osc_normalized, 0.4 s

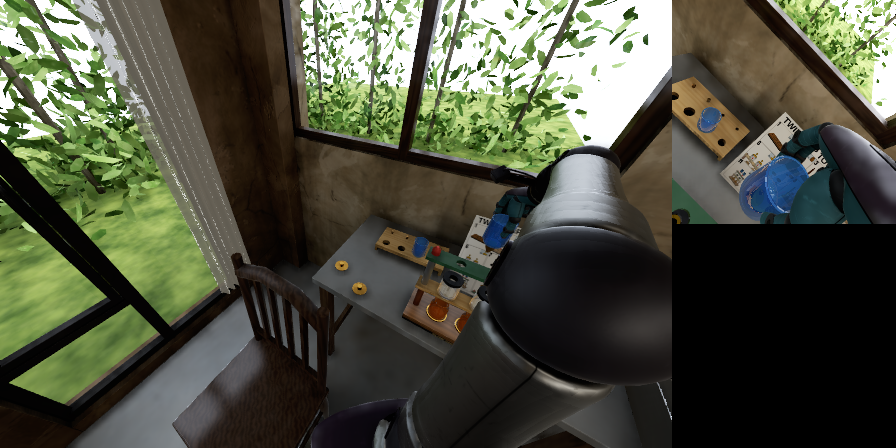R 419 -353 1167, 1 -1 -100, 87 -49 1, 50, tips 15 13 124, 24 78 125, 6 78 125, -10 42 56, -22 42 51. Base. Camera 27 140 1530, 78 -11 -62, -14 -99 0

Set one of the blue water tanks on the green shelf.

[-0.371, 0.045, -0.017, -0.008, 0.007, -0.048, 0.26, 0.000, 0.000, 0.000, 0.000, 0.000, 0.000, 0.000, 0.000, 0.000, 0.000, 0.000, 0.000, 0.000, 0.000, 0.000, 0.000, 0.000, 0.000]
